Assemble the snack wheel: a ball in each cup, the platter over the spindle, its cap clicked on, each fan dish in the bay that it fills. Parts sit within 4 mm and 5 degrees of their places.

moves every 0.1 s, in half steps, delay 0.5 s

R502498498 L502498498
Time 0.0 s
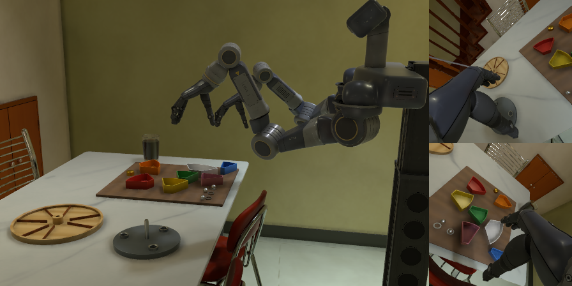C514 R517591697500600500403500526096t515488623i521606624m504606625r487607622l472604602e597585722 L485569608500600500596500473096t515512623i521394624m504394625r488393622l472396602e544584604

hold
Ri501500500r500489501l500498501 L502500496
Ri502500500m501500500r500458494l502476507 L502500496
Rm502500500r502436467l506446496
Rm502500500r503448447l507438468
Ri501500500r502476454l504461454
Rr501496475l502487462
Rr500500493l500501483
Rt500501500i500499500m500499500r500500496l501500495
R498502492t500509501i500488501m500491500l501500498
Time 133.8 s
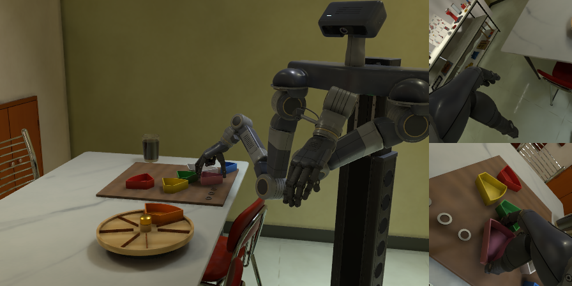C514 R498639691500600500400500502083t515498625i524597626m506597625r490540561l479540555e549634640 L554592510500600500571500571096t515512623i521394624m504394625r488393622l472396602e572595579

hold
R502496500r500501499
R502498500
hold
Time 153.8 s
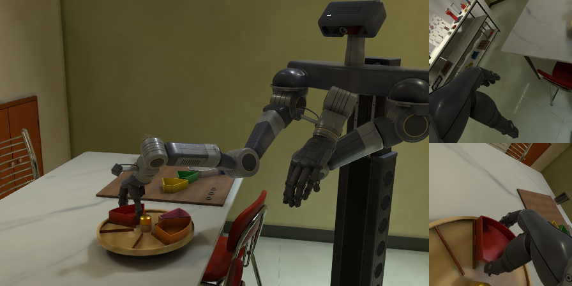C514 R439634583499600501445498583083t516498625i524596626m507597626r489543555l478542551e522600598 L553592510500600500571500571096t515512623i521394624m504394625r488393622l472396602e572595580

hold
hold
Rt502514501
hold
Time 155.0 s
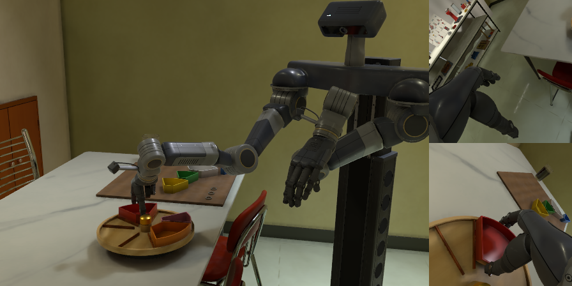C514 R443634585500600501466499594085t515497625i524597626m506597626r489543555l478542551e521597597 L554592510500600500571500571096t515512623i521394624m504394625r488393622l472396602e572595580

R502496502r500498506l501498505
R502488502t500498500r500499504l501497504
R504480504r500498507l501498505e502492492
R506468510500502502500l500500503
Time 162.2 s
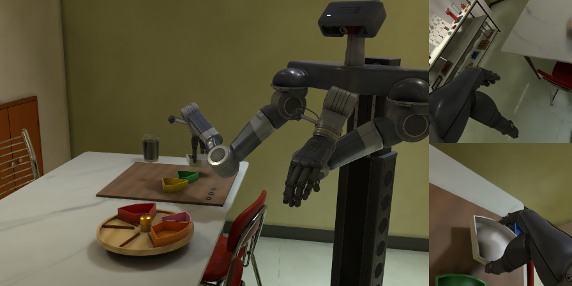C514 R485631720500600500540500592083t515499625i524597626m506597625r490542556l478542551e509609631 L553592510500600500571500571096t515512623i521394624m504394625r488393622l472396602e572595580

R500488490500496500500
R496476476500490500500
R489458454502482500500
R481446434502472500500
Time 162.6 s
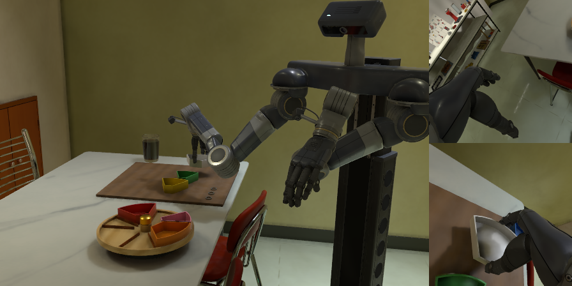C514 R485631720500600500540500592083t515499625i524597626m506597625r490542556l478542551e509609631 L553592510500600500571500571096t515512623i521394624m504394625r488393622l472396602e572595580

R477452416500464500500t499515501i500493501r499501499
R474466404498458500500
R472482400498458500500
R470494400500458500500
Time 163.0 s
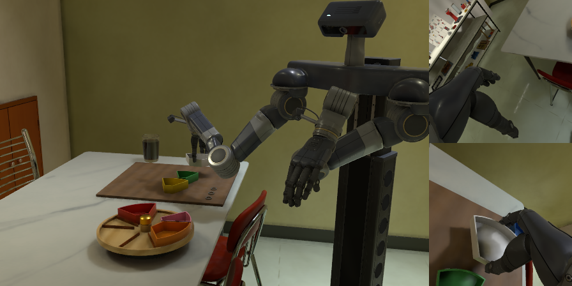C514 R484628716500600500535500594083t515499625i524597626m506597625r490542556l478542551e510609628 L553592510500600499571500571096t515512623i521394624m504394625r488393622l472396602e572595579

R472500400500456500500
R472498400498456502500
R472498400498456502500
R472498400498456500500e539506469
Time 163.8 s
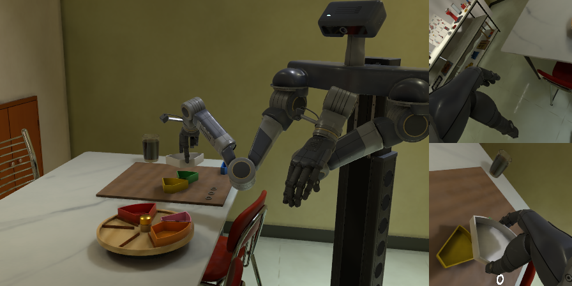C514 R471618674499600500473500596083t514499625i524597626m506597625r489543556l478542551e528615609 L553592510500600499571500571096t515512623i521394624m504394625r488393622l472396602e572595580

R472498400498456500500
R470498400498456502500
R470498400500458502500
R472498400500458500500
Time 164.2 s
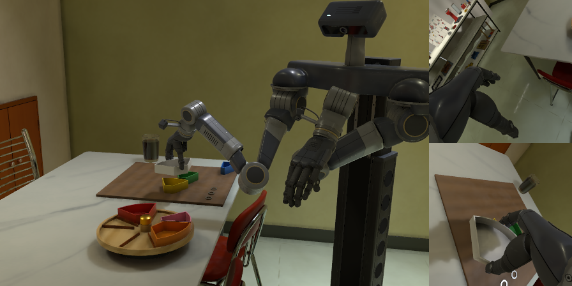C514 R463619652500600500443500582083t514499625i524597626m506597625r489543556l478542551e535616604 L553592510500600499571500571096t515512623i521394624m504394625r488393622l472396602e572595580

R472498400498456500500e500484480
R470498400498456500500
R470498400498458502500
R472498400498458502500
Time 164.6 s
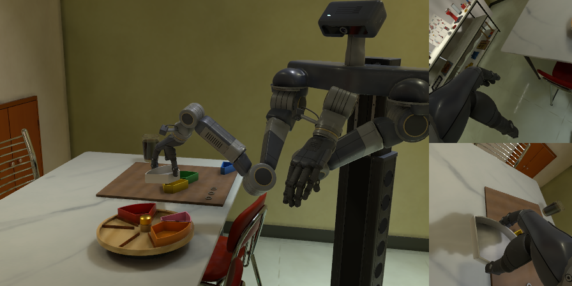C514 R456619629500600499419500558083t514499625i524597626m506597625r489543556l478542551e538615602 L554592510500600500571500571096t515512623i521394624m504394625r488393622l472396602e572595580

R472498400498456500500
R470498400498456500500
R470498400498456502500
R470498402498458502500
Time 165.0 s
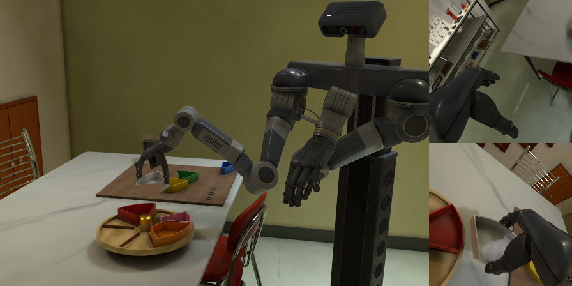C514 R449619607501600499404501528083t514499625i524597626m506597625r489543556l478542551e537611598 L554592510500600500571500571096t515512623i521394624m504394625r488393622l472396602e572595580

R470498402500458500500e470456485
R472502406500458500500
R477512418498464502500
R481524436498472502500
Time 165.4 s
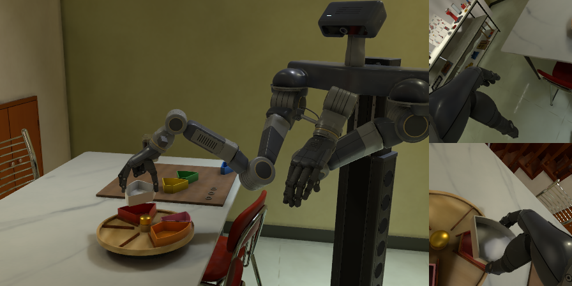C514 R442619584501600499400501494083t514499625i524597626m506597625r489543556l478542551e533606595 L554592510500600500571500571096t515512623i521394624m504394625r488393622l472396602e572595580

R487534458498482500500
R494540478498490500500
R498532492
R500518500
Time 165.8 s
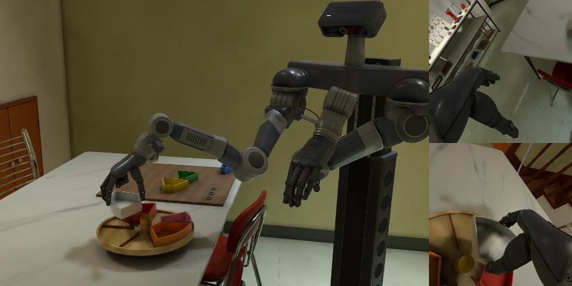C514 R435620563502600499407501463083t514499625i524597626m506597625r489543556l478542551e526597593 L554592510500600500571500571096t515512623i521394624m504394625r488393622l472396602e572595580

R502506502
hold
hold
R502498502
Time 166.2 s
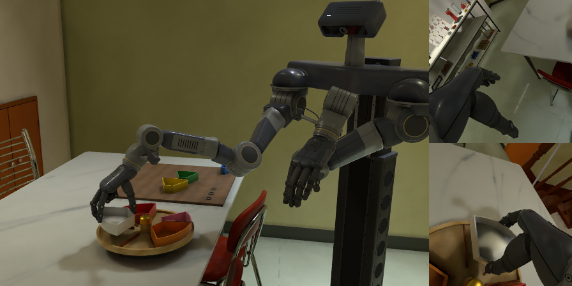C514 R432628554502600499413501451083t514499625i524597626m506597625r489543556l478542551e523596594 L553593510500600500571500571096t515512623i521394624m504394625r488393622l472396602e572595580

hold
hold
R502498502
Rt502514501m500491501
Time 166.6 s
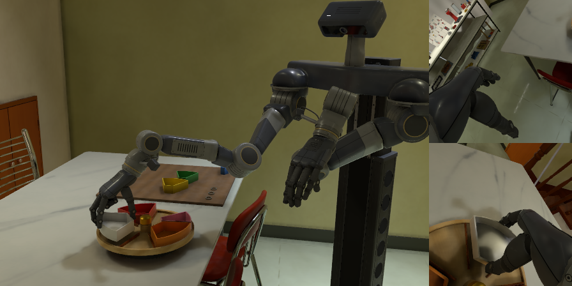C514 R432629554502600499413501451083t514499625i524597626m506597625r489543556l478542551e524597595 L554592510500600500571500571096t515512623i521394624m504394625r488393622l472396602e572595580

R502496502
hold
hold
R506502500500498502500
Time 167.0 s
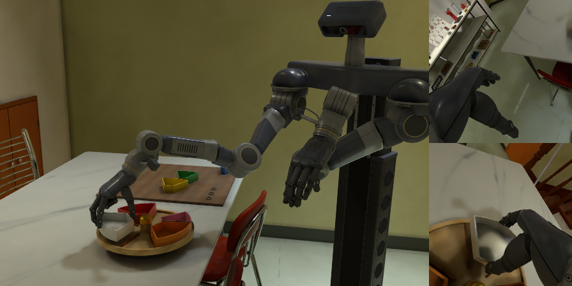C514 R432630554502600499413501452083t514499625i524597626m506597625r489543556l478542551e523597595 L554592510500600500571500571096t515512623i521394624m504394625r488393622l472396602e572595580

R508506500500496504500
R508514500t499515501i499494501m501492500
R504518500
R502516500
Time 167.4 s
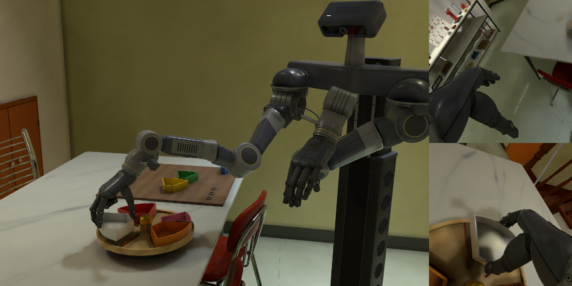C514 R431629554502600499413501452083t516499625i524597626m506597626r489543556l478542551e523597595 L554592510500600500571500571096t515512623i521394624m504394625r488393622l472396602e572595580

R502510502
hold
hold
hold
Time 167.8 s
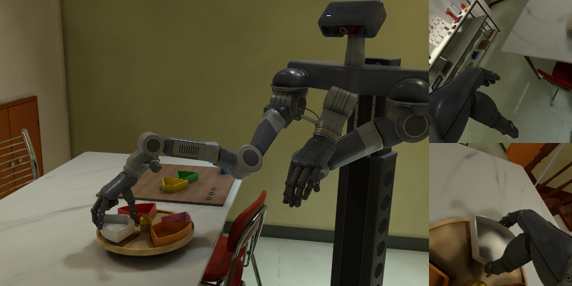C514 R432632554500600499413500450083t515499625i523597626m506597626r489543556l478542551e525599595 L554592510500600500571500571096t515512623i521394624m504394625r488393622l472396602e572595580

hold
hold
Rt500507500i500497500m500496500
Rt501500500i500500501m500499500
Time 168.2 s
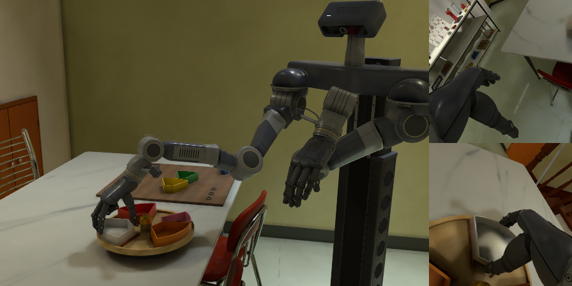C514 R432634554500600499413500450083t515499625i523597626m507597626r489543556l478542551e525600596 L554592510500600500571500571096t515512623i521394624m504394625r488393622l472396602e572595580

Rt500499500i500502500m500502500
Rt500497500i500502500m500503500
Rt499497500i500503499m500504500
Rt500498500
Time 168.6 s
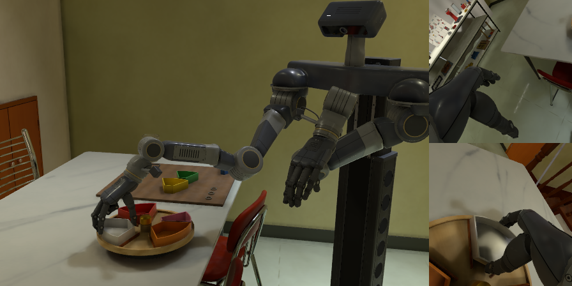C514 R432634554500600499413500450083t515499625i523597626m507597626r489543556l478542551e525600596 L554592510500600500571500571096t515512623i521394624m504394625r488393622l472396602e572595580

Rt500497500r500499502l500499501
Rt500497500i500501500r500498506l501498505
R502494500i500501500m500501499r500499505l500499503
R502484500r500499503l501498504
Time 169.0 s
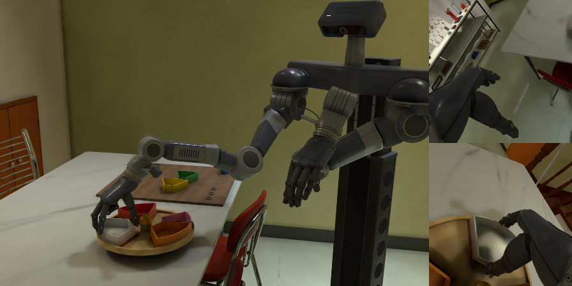C514 R432634554500600499413500450088t515496625i524599626m507599626r489543556l478542551e525600596 L554592510500600500571500571096t515512623i521394624m504394625r488393622l472396602e572595580

R504470504r501498504l501498503
R506458508500498500500
R508460522500496500500t500499500l501500502
R511472542502492498500r500500502
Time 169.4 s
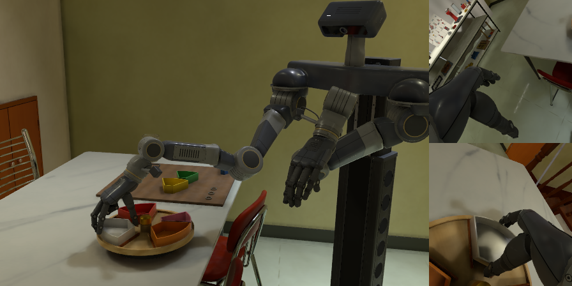C514 R432634554500600499413500450095t515492624i524602625m507602626r490541559l478540554e525600596 L554592510500600500571500571096t515512623i521394624m504394625r488393622l472396602e572595580

R515486564504488496500l500501501
R519494584504486496500l500500501e500516512
R524498594504482494500r499501501l500500501
R526498598504480494500
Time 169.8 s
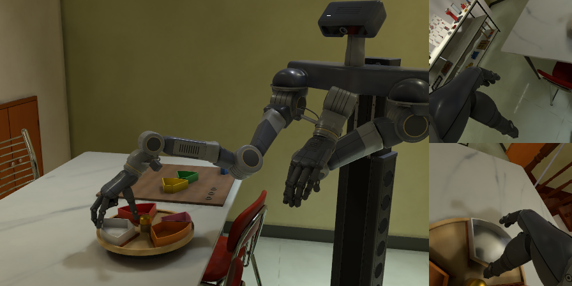C514 R433627555500600499414499449096t515492624i524602625m507603625r491539564l479538558e525598595 L554592510500600500571500571096t515512623i521394624m504394625r488393622l472396602e572595580

R524500600504482494500
R524500600506482494500
R524500602506482496500
R524498600506482496500
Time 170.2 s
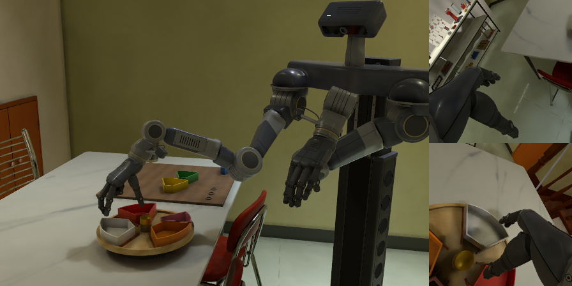C514 R436625571503600501419503441096t514491624i524602625m507603625r490539565l479539559e525602598 L554592510500600500571500571096t515512623i521394624m504394625r488393622l472396602e572595580

R526498600506482494500e476504528
R526498600506480494500
R524498598506480496500
R524498600506482496500
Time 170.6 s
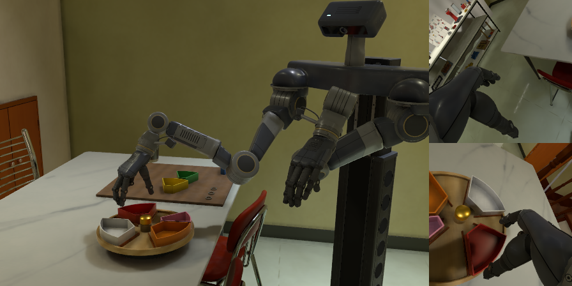C514 R442625593506600505429508430096t514491624i524602625m507603625r490540566l479539559e522607605 L554592510500600500571500571096t515512623i521394624m504394625r488393622l472396602e572595580

R524498592506484496500
R521498578506486496500e481498530
R517498570506488498500e478474500
R517498574506486498500e467438467
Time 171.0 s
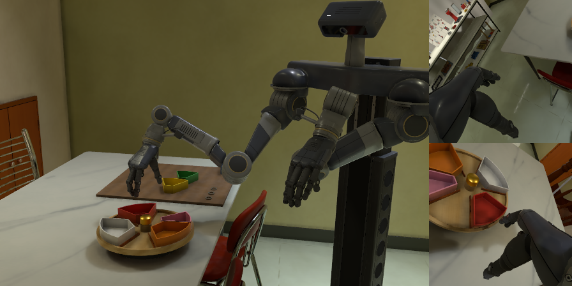C514 R447625615508599510440513421096t514491624i524602625m507603625r490540566l479539559e517608612 L554592510500600500571500571096t515512623i521394624m504394625r488393622l472396602e572595580

R523498584506484498500e457418465
R526498592506482496500e456422491
R526498598508480496500e456436517
R526502600508480498500e461450531
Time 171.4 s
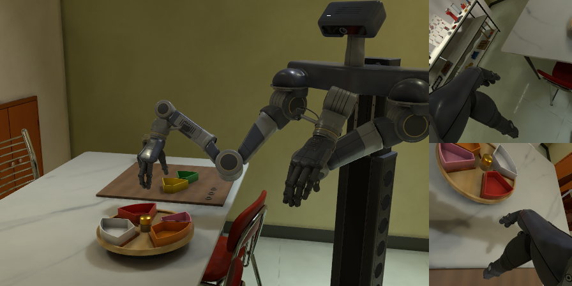C514 R451625635509598515450518415096t514491624i524602625m507603625r490540566l479539559e512606618 L553592511500600499571500571096t515512623i521394624m504394625r488393622l472396602e572595580

R526508596506482498500e467462539
R521514582506486498500e473468536
R517526564506488500500e480474526
R513528542504492500500e488482516
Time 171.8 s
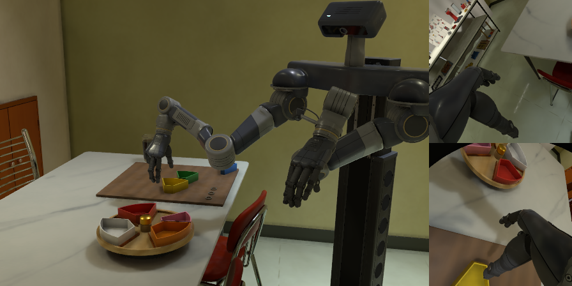C514 R456625654509598520462522410096t514491624i524602625m507603625r490540566l479539559e503590616 L553592510500600500571500571096t515512623i521394624m504394625r488393622l472396602e572595580

R506520520502496500500e494488508
R504510508502498500500e498494502
hold
hold
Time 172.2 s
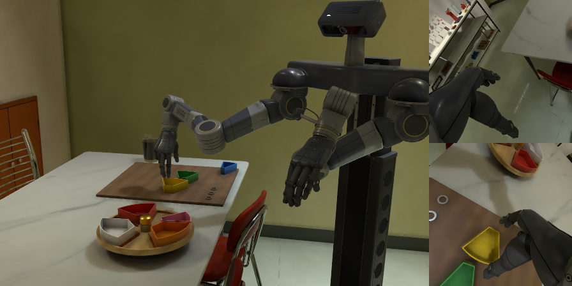C514 R461628674507597525473526407096t514491624i524602625m507603625r490540566l479539559e496583624 L553592511500600499571500571096t515512623i521394624m504394625r488393622l472396602e572595579

hold
hold
hold
R504498498
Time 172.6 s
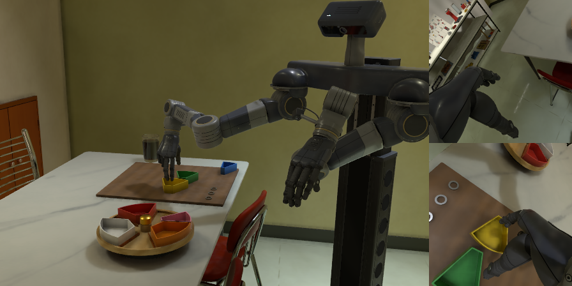C514 R462632679507596527477527407096t514491624i524602625m507603625r490540566l479539559e495581625 L553592510500600500571500571096t515512623i521394624m504394625r488393622l472396602e572595579

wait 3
R502504502
R502510502e498494500
R502520502e498488496
R502524500e500496498
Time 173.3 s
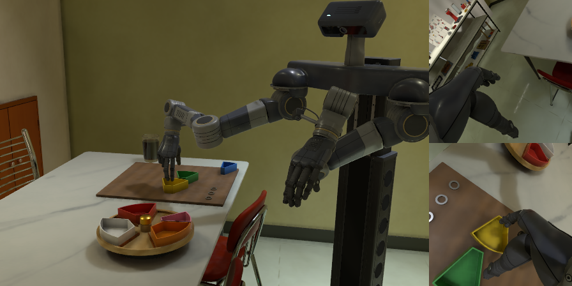C514 R462632678506596527477528407096t514491624i524602625m507603625r490540566l479539559e496581625 L553592510500600500571500571096t515512623i521394624m504394625r488393622l472396602e572595580

R504520500e502504498
R504514498
R502506494
R500500488
R498498478
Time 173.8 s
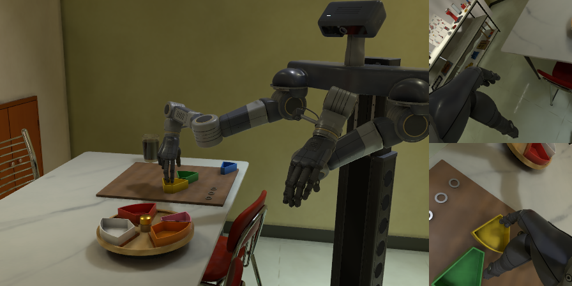C514 R462636679507596527477527407096t514491624i524602625m507603625r490540566l479539559e495580625 L553592510500600500571500571096t515512623i521394624m504394625r488393622l472396602e572595580

R496498472
R498498476
R500498484
R500496494
